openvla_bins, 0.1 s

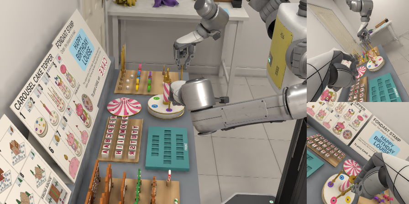R 116 -144 1517, -7 85 52, -100 -5 -5, 0, tips 17 42 134, 18 59 136, 7 48 68, -11 47 60. L 86 23 1192, -11 63 77, 21 77 -60, 0, tips 27 -85 102, 31 -119 131, 5 -44 70, -10 -41 63. Base. Camera 1768, 3 -86 -51

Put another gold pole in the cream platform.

128 133 131 128 128 128 0 128 128 128 128 128 128 128 128 128 128 128 128 128 128 128 128 128 128 0 128 128 128 128 128 128 128 128 128 128 128 128 128 128 128
